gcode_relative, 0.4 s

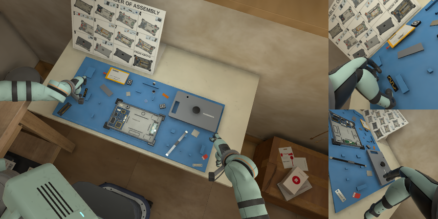R 467 -344 124, 0 0 -100, 87 50 -1, 81, tips 13 -10 103, 18 89 104, 3 90 105. L 537 268 32, 0 -1 -100, -99 -17 0, 29, tips 13 -10 91, 13 -68 92, 6 -37 62. Base. Camera 223 -205 996, 35 10 -93, 36 -93 3

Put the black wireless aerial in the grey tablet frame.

T2 G91 G1 X0.5 Y1.6 Z-4.3 A0.1 B0.2 C0.7 S29.3
